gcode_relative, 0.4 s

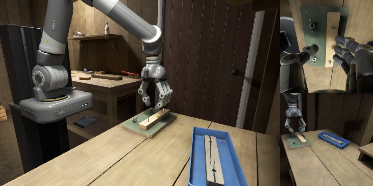R 501 209 94, 7 0 -100, 100 -6 7, 43, tips 0 -34 176, 30 32 178, 0 32 179, -30 32 178. Camera 796 -390 310, -51 82 -25, 85 53 1

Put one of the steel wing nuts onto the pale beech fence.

G91 G1 X-36.9 Y34.0 Z-11.7 A-0.4 B-2.5 C0.0 S42.6
